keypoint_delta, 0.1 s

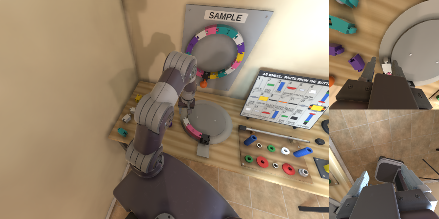R 457 660 -123, 0 100 0, -25 0 -97, 94. L 130 694 482, 1 100 0, 99 -1 -15, 47. Base. Head 40 54. Camera 1496, 0 81 59, 100 0 0

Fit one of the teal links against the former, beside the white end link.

R500500500 L476499531492500482504499520 B500500500 E499500
